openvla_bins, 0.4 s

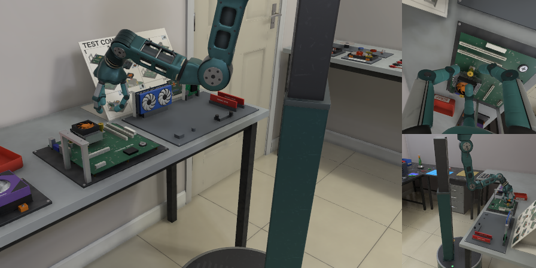R -301 -91 1259, -22 85 48, 55 51 -66, 45, tips 0 -29 152, 27 16 153, -28 16 153. Base. Camera 579, 2 -90 -43

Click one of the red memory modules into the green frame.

182 107 178 139 164 179 42 128 132 126 122 124 125 134 125 125 128 128 128
